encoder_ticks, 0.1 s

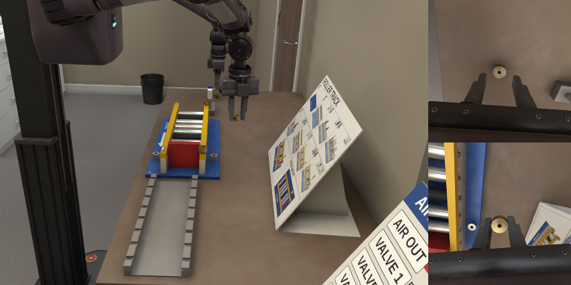R joints 102 4 -120 84 -62 15 -114, 486 9 119, -1 0 -100, 97 24 0, 25. L joints 93 74 -123 71 -61 10 -86, 425 567 47, -1 0 -100, 6 -100 0, 42. Torso joints 832. Base. Camera 415 -1182 573, 0 91 -42, 100 1 3
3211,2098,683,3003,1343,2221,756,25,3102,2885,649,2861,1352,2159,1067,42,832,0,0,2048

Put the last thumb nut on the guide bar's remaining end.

3212,2098,684,3003,1343,2221,756,0,3095,2882,649,2858,1359,2161,1068,42,832,0,0,2048
